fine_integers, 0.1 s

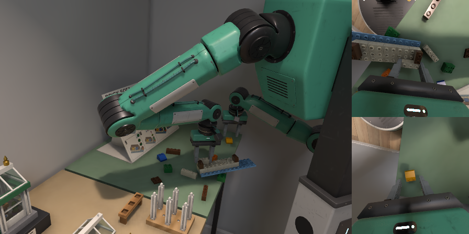R 457 -30 54, 19 -8 -98, 35 94 -1, 50. L 276 215 56, 0 -1 -100, 20 98 -1, 47. Base. Camera -521 694 608, 85 -37 -38, -37 -93 7
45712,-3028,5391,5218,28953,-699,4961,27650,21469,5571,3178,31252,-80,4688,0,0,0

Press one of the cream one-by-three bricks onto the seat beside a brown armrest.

45698,-3031,5361,5219,28956,-699,4961,27496,20365,5479,7659,30471,-106,3361,2,-3,-1
